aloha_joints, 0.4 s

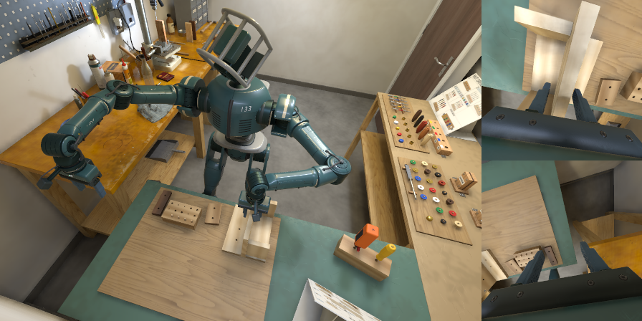R joints 118 31 -122 48 -62 95 12, 591 -339 309, -1 -1 -100, -2 -100 1, 70. L joints 84 47 -84 110 -94 93 64, 433 186 149, 1 0 -100, 3 -100 0, 44. Torso joints 389. Base. Camera 904 226 978, -66 -14 -74, -27 96 5
[1.462, 0.818, -1.461, 1.915, -1.643, 1.623, 1.119, 0.40, 2.063, 0.548, -2.130, 0.841, -1.089, 1.656, 0.209, 0.63, 0.389, 0.000, 0.000, 0.000]

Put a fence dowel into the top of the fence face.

[1.447, 0.816, -1.468, 1.913, -1.660, 1.608, 1.119, 0.40, 2.063, 0.547, -2.130, 0.841, -1.089, 1.656, 0.209, 0.63, 0.389, 0.000, 0.000, 0.000]
